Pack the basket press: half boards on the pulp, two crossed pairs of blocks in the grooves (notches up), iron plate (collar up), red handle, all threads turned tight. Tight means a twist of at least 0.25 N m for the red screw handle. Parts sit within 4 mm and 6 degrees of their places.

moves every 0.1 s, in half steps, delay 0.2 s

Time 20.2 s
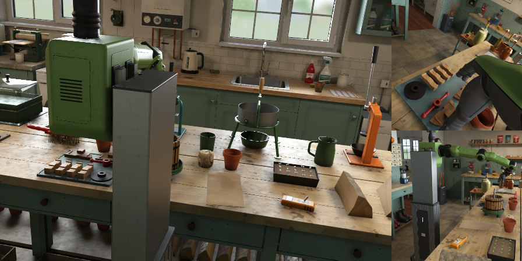C519 R434625667497598480403493478096t515488623i523606624m506606625r490540566e458558618

B500500514
R504500500 B500500507
B503500502
B509500500
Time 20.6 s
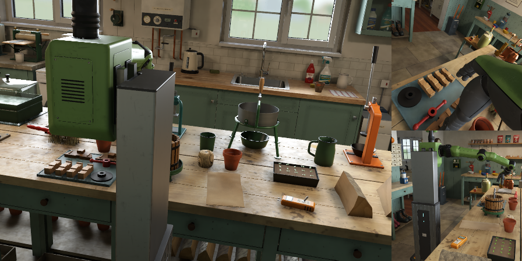C519 R424625666499598480404493473096t515488623i523606624m506606625r490540566e450558618

B518500499
B528500500
B538500500
B546500500
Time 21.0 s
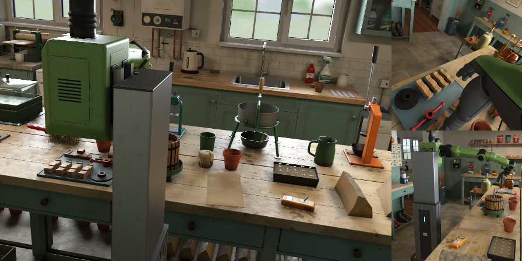C519 R421625666498598480404492473096t515488623i523606624m506606625r490540566e446558618

B553500499
B559500499
B564500499
B568500500
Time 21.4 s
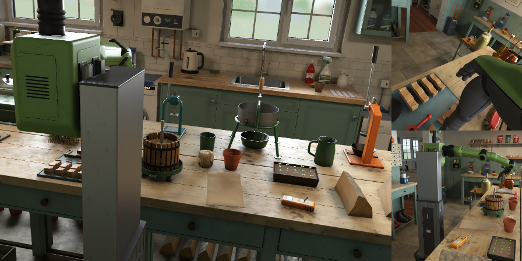C519 R400625669498598480404493473096t515488623i523606624m506606625r490540566e428558621

B571500500
B572500500
B573500499
B571500499
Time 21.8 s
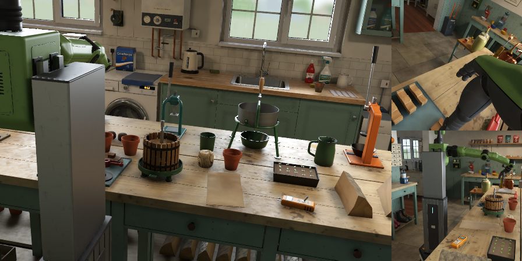C519 R372625673498598480404493473096t515488623i523606624m506606625r490540566e400558625

B569500499
B565500500
B561500500
B555500500
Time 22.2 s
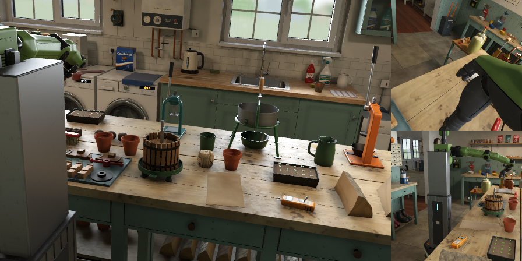C519 R343625677498598480404493473096t515488623i523606624m506606625r490540566e371558629

B547500500
B539500500
B531500500
B522500500
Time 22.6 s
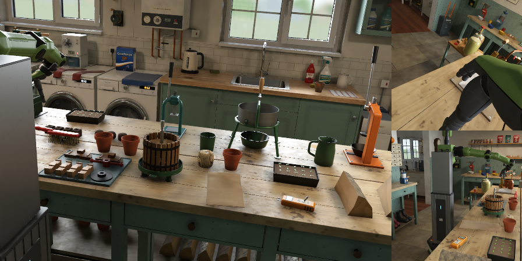C519 R323625680499598480404493473096t515488623i523606624m506606625r490540566e348558632

B512500500
B504500496
B500500484
B499500466
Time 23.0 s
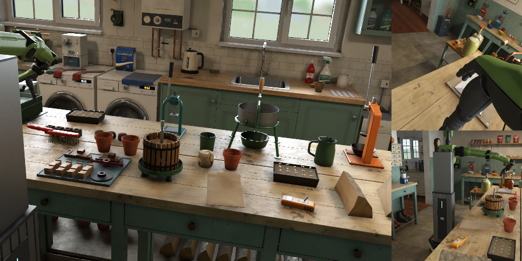C519 R313625681499598480404493473096t515488623i523606624m506606625r490540566e338558633

R506500500 B500500449
B500500438
R504500500500502500500 B500500434
B500500436
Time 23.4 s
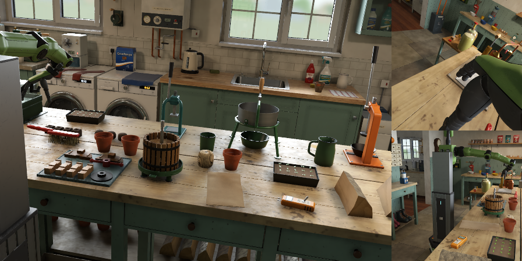C519 R333625683496598480402493484096t515488623i523606624m506606625r490540566e349558633

B500500444
B500500457
R494498500 B500500474
hold
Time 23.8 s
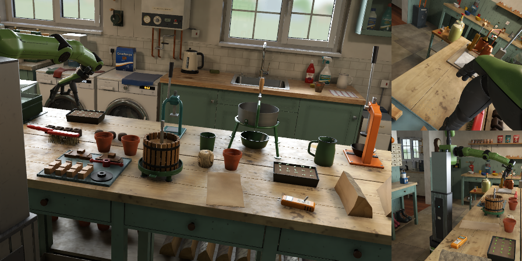C519 R365625681493598481400493502096t515488623i523606624m506606625r490540566e372558628

R492498501500498500500
hold
hold
hold
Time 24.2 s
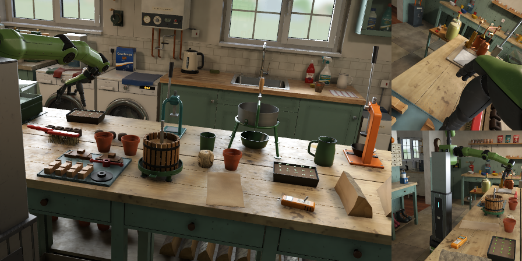C519 R369625680492598481400493504096t515488623i523606624m506606625r490540566e378558627

hold
R500502500
R498514500e500514500
R498530500e500532500
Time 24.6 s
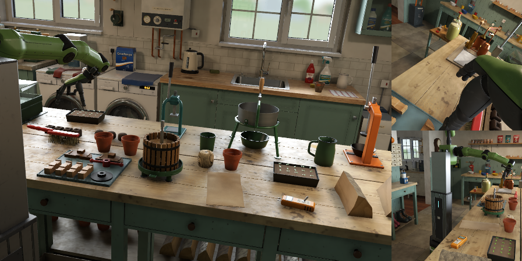C519 R369625680492598481400493504096t515488623i523606624m506606625r490540566e377558627

R500546500e500544500
R502554500e502548498
R502558500e502548498
R500550500e502548500
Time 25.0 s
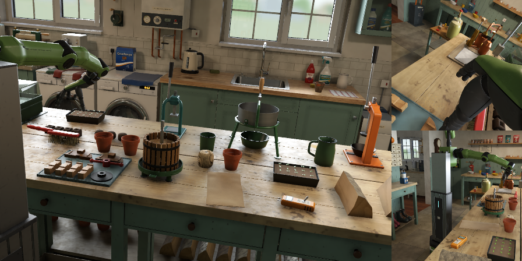C519 R368632680492598481400493504096t515488623i523606624m506606625r490540566e378564627

R498546500e500546500
R498544502e500546500
R500538502e498544500
R500524502e498534502
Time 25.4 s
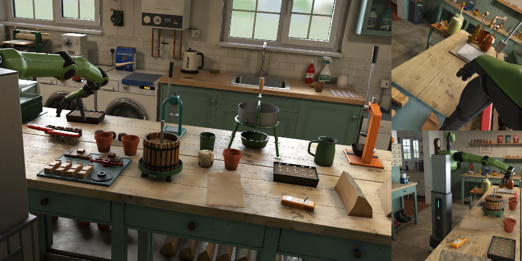C519 R369643680492598482400493504096t515488623i523606624m506606625r490540566e378574627

R500508500
hold
hold
hold
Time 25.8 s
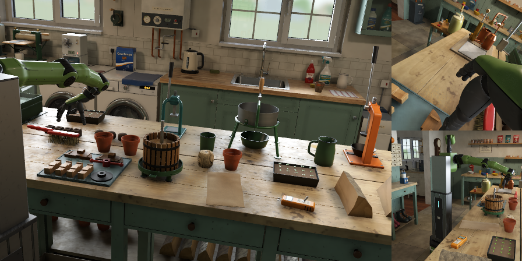C519 R369647680492598481400493504096t515488623i523606624m506606625r490540566e377581627

hold
R508522499504502500500
R516544499510504499500
R526570498518508497500
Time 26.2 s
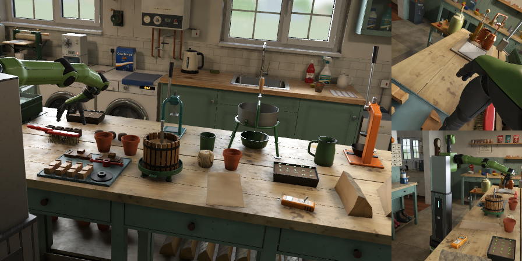C519 R369647680492598481400493504096t515488623i523606624m506606625r490540566e377581627

R530586500522510494500
R532588498524510494500
R528576498522508492500t500504501i500493501m500496500
R520556499516506493500t500512501i500485501m500488500
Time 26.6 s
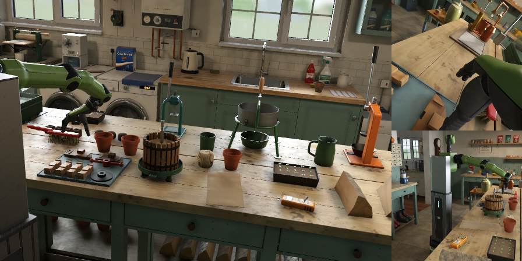C519 R374663680494600494401494509096t515488623i523606624m506606625r490540566e382585624

R512538499512504495500i501486501m500488500
R506518500t500513500i501489500m500488500
R502506500502502500500t500512500i500489500m500488500
Rt500513500i500489500m500488500
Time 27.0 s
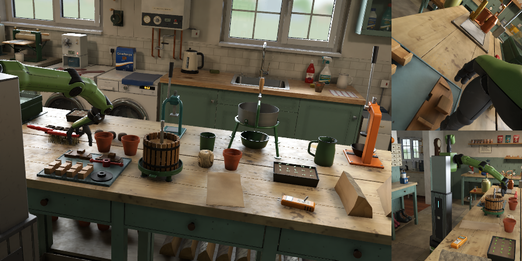C519 R378673680497600505401497512079t515499624i524591626m506595625r490540566e386589620

R500500500t500513500i500490500m500488500
Rt500505500i500495500m500495500
Rt500503500i500497500m500495500
Rt500503500m500496500
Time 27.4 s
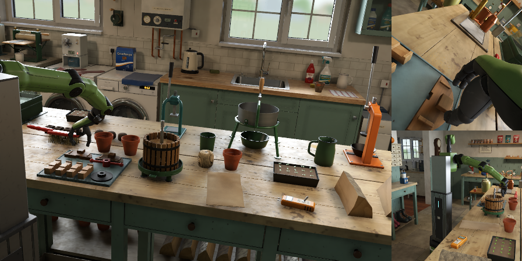C519 R378674680497600505401497513053t515513624i524579626m506582625r490540566e387589620

Rt500507499i500495499m500496499r500500499
Rt500502500i500499500m500498500r501500500
R500502500502500498500t500508499i499495499m500495499r500500499
R500514498504502498500t500498500i500502500m500500501r500500501
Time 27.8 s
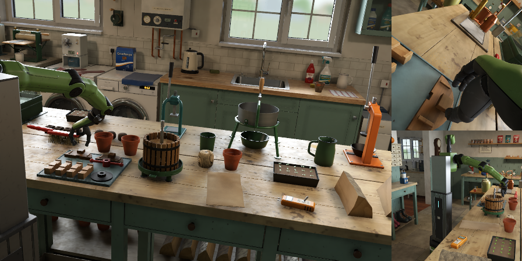C519 R378674680497600505401497513041t515519624i524574625m506576625r490540566e387589620

R502528496506502496500m500501500
R502532496508504495500t500496501
R500528498508504497500
R498524500508504497500
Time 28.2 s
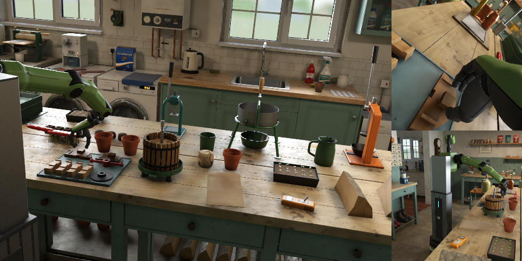C519 R379678680500600508401499514042t515519624i524575625m506575625r490540566e387590619

R498518500506504498500
R500510498
hold
hold
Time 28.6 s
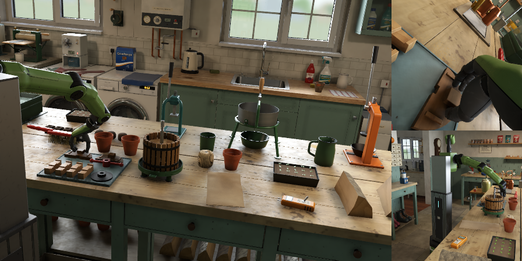C519 R379682680502599512401499517043t515518625i524576625m506576625r490540566e389591618

hold
R500500500t500507499i500495500m500495500
Rt500512499i500489500m500489500
Rt500511500i500489500m500489500
Rt500499500i500495500m500495500
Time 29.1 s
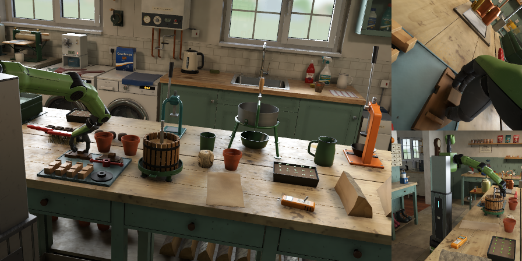C519 R379682680501599512401499517038t515521624i524574625m506573625r490540566e389592618

Rt500501500
Rt502517495i499493498m500492497r500500498
Rt503532489i498487496m500486494r500500497
Rt504538483i498482494m499482492
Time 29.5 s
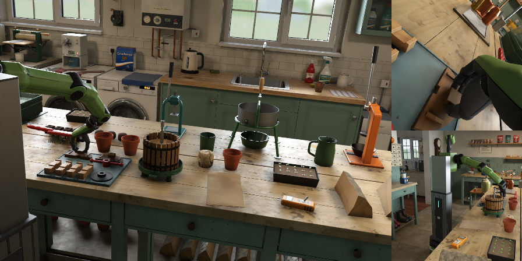C519 R379682680501599512401499517027t515524624i524566625m506566625r490540566e389592618

Rt504535485i498483494m499483492r500500497
Ri498482494m499482492r500500497
R500496500500498500500t503532487i498483495m499483493
R500480500496496500500t502528489i498485496m499485494r500500497
R500464502492494503500t502524491i498487496m500487495
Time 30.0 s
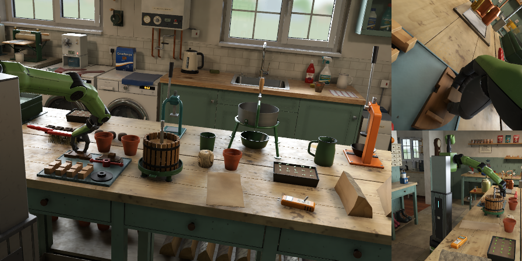C519 R379682680501599512401499517022t516528624i524566625m506566625r490540562e389592618

R500450502488494505500t501521494i498489497m500489496r500501497
R492440507488492507500t501518494i498491497m500490496r500501497
R474434524494490506500t501516496i499492498m499491497
R457434537502488504500t501515496i499493498r500501498
